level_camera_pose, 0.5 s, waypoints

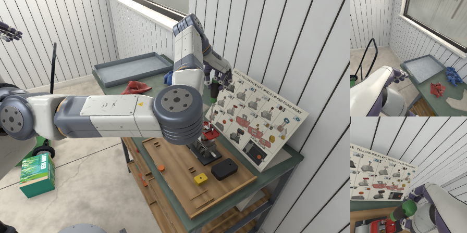R 144 387 650, 0 100 1, 100 0 -8, 25, tips 14 27 124, 25 69 126, 6 63 124, -10 42 56, -22 42 51. L -706 303 928, 76 64 8, 19 -11 -98, 96, tips 15 12 123, 21 -106 124, 4 -106 125, -13 -107 122, -28 -104 102. Camera 739, 0 63 78, 100 0 0
R536597412500600501600500492025t500500500i500500500m500500500r500500500l500500500 L323576482576564508519489402096t500500500i500500500m500500500r500500500l500500500

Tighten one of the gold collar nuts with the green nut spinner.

R536597412500600500572500569039t501493500i500505499m500510501r500500505l500499503 L324576482
